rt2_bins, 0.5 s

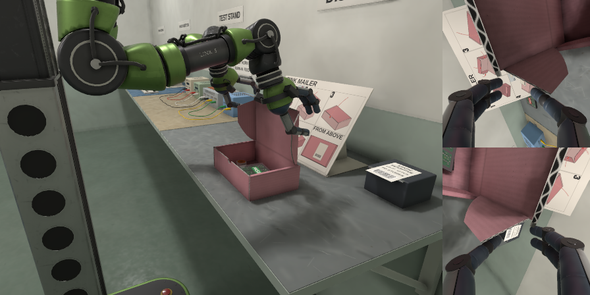R 489 -228 216, 79 -2 -61, 58 36 73, 46, tips 0 -33 145, 12 30 147, -12 31 147. L 495 80 216, 79 -1 -61, -56 39 -73, 46, tips 0 32 145, 12 -30 147, -12 -31 147. Base. Camera 4 -766 403, 39 85 -35, 91 -42 -2

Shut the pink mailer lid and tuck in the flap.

0 120 156 123 127 115 127 163 128 129 128 128 128 128 128 128 128 121 99 125 128 119 128 162 128 128 128 128 128 128 128 128 128 128 128 128
